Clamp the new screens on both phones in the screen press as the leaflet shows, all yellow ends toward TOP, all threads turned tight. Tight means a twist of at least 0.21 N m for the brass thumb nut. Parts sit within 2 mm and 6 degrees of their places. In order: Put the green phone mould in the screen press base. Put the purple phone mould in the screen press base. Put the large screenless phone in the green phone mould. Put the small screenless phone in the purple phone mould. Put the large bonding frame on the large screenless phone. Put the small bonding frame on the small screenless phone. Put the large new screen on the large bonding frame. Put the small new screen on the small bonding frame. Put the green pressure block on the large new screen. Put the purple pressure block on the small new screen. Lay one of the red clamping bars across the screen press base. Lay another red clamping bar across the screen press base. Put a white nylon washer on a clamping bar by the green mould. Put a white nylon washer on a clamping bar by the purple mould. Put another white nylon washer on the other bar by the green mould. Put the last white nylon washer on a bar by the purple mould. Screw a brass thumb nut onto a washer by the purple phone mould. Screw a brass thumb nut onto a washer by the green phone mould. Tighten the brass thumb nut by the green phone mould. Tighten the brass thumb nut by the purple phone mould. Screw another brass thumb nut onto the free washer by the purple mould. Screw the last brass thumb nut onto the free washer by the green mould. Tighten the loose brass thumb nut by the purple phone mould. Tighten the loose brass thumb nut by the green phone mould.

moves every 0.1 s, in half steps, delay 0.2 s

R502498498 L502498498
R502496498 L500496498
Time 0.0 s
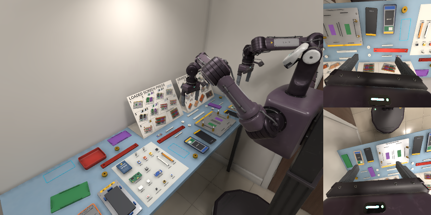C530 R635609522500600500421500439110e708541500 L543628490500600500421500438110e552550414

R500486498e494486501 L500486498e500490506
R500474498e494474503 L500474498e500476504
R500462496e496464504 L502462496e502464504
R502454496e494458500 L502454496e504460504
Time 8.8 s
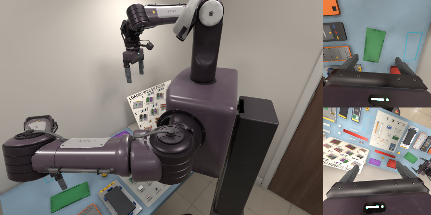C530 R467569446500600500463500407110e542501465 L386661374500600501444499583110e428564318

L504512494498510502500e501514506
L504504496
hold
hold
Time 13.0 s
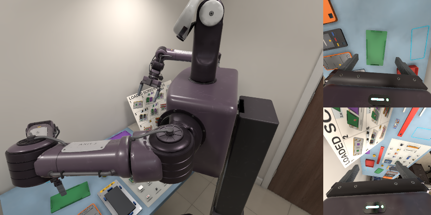C530 R473619489465586464585513449110e570560493 L387664372500600499451500587110e429567317

R504496494
R507496493
R504498494
hold
hold
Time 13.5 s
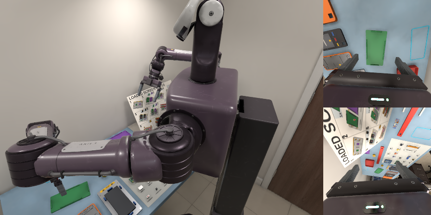C530 R473619488465586464585513449110e570559493 L387664372500600499451500587110e429567317

hold
R502500494500498502500
R501506490500494502500
R495516484502486504500
R490526477505478508500
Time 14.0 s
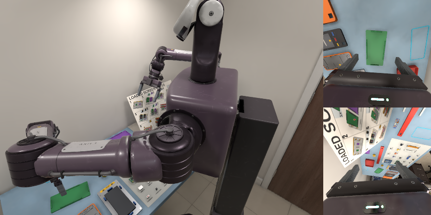C530 R473619488464586463585514450110e570559493 L387664372500600499451500587110e429567317

R485534469507470511500e475536508
R479542458507462511500e463544509
R474548448509454515500e455544510
R469550439513446517500e447544508
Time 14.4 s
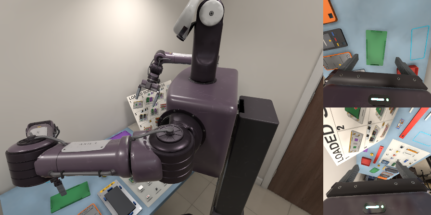C530 R470626483467585460592521468110e565566495 L387664372500600499451500587110e429567318

R468554431514440519500e439542507
R466554423516432521500e431536504
R469552417520426524500e426532502
R471550415522420524500e416522499
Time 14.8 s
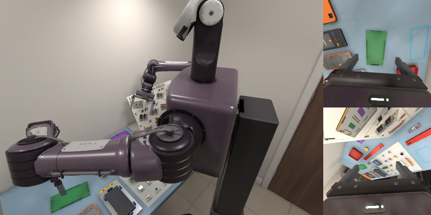C530 R463639469474585454593535512110e553574496 L387665372500600499451500587110e429567317

R475548418522416524500e412516495
R476544424524414524500e410506491
R482544432526412524500e411498487
R487540445528412522500e413490483
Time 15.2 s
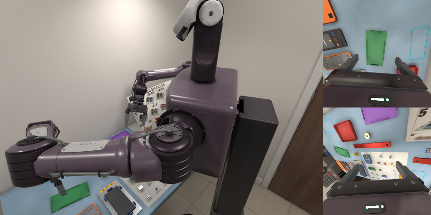C530 R456650451487589456559542569110e535577495 L387664372500600499451500587110e429567317

R491534459529414518500e417484479
R494528471529418516500e426478478
R495526486529424514500e434476476
R494520496527432510500e440476475
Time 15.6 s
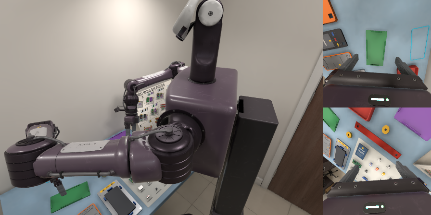C530 R453659441498596471495528596110e517574491 L387664372500600499451500587110e429567317

R496514504523440508500e446472475
R495510510522448506500e458474478
R495506512518460503500e462478479
R497504510514470501500
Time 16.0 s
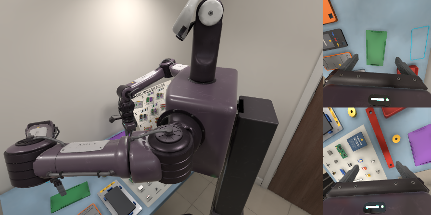C530 R451663440500600490446508584110e507568486 L387665372500600500451500587110e429567317

R501502506510482501500
R502500502504492500500
hold
hold
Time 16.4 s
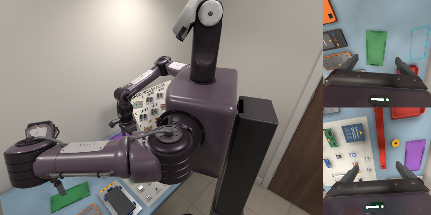C530 R450665442500600500431500572110e503566484 L387664372500600500451500587110e429567317

hold
hold
hold
R502498500
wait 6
R496500506500500500478
R487500517
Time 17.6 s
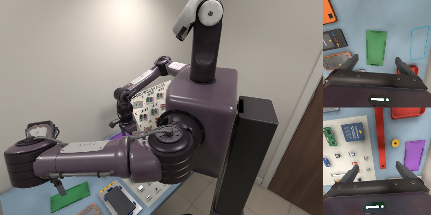C530 R450664443500600500430500572110e503566485 L387664372500600500451500587110e429567317

R473502530
R460504541
R449504554502498500500
R441504563
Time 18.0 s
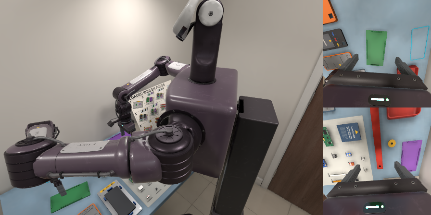C530 R445665448500600500430501572089e502566484 L387664372500600500451500587110e429567317

R436504567500498502500
R438506565
R447504558
R458502545
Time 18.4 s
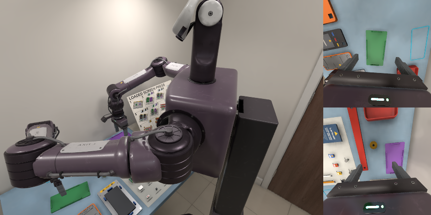C530 R431667462500600500429500571088e496566479 L387665372500600500451500587110e429567317

R471500532
R482498519502498502500
R493498509
hold
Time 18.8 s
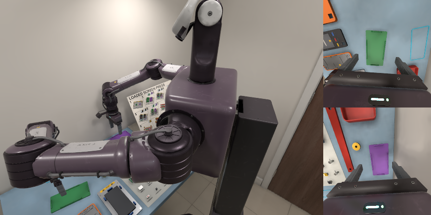C530 R422667471500600500429500571088e491567474 L387665372500600500451500587110e429567317

hold
hold
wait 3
R506506500 L502506498502500500492
R508518501 L502514496
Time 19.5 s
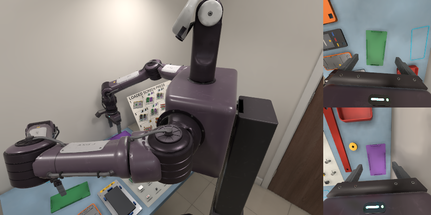C530 R422667472499600500429499570088e491568474 L387664372500600500451500587110e429567317

R508534503500502498500 L501526492500498500500
R506548502 L501540490
R506556500 L501552492500498500500
R506556499 L501558492
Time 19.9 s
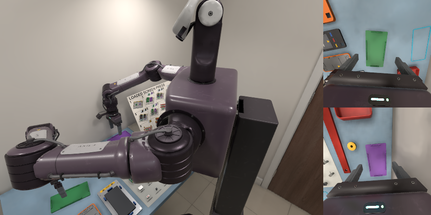C530 R423673473500600500429500571088e490572472 L386669371500600500450500587110e429570318

R506546499 L502556494
R504534500 L504548496
R502518498 L504534498
R504508498 L502524496500498500500
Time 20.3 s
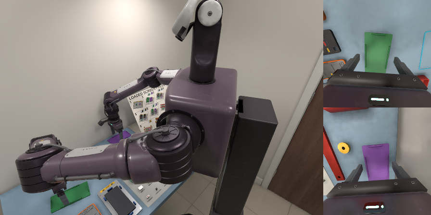C530 R423685473501600500429500571088e488578469 L386682370500600500450500587102e430577321

L502512498
L504506498
L504502498
hold
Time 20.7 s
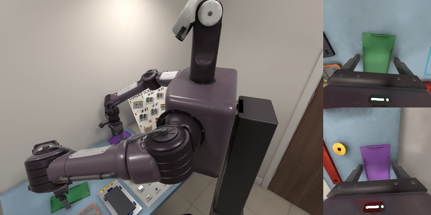C530 R423687473500600500429500571088e488579468 L386687370500600500449500586102e431580323

hold
R504498498500500500482 L502498498500500500476
hold
hold
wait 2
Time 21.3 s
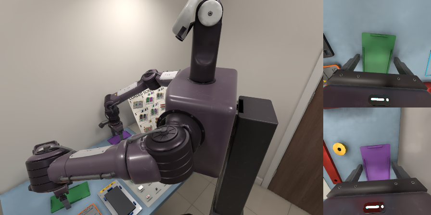C530 R423687473500600500429500571088e488579468 L386687370500600500449500586097e431580323

hold
hold
R504498498500500500492 L504498498502500500492
hold
L504498498500500500500
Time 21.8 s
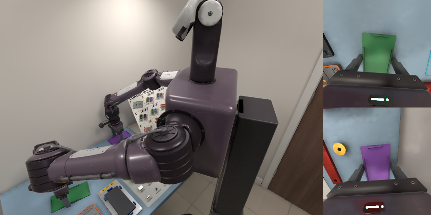C530 R423687473500600500429500571077e488579468 L386687370500600500449500586085e431580322

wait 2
L502498498
hold
R506498499
hold
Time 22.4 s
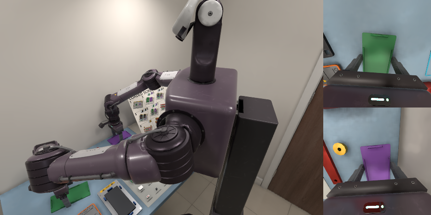C530 R423687473500600500429500571077e488579468 L386687370500600500449500586085e431580323

hold
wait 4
R504486500 L504486498
R504470498 L504474498
R504450498 L504454498
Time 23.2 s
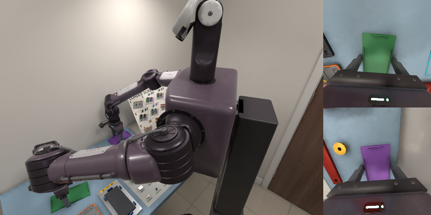C530 R423687473500600500429500571077e488578469 L386687370500600500449500586085e430579322

R508436495 L506438502
R519430486 L517432507500504500500
R531438470 L531436517500510500500
R548456456 L546452530500514500500e498474502
